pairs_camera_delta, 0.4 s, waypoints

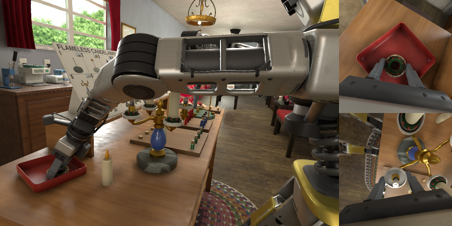R 56 -32 689, -7 97 24, -99 -3 -15, 57. L -327 164 583, -56 80 21, 3 -24 97, 55. Base. Camera 340, 7 -97 -24

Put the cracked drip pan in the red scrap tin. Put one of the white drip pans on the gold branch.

R: position x=-1 y=+10 z=+3 grip=-10 | L: position x=+0 y=-1 z=+0 grip=-10 | base forward=+0 left=+0 turn_left=+0.0
